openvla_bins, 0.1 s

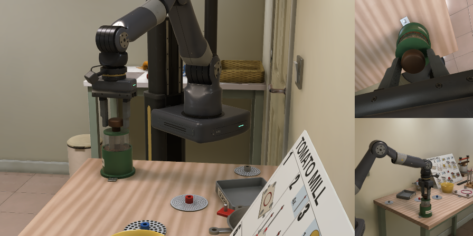R -166 13 1226, 0 97 25, -96 -7 28, 50. Camera 477, 0 -97 -26

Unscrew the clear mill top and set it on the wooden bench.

128 128 128 128 129 128 23
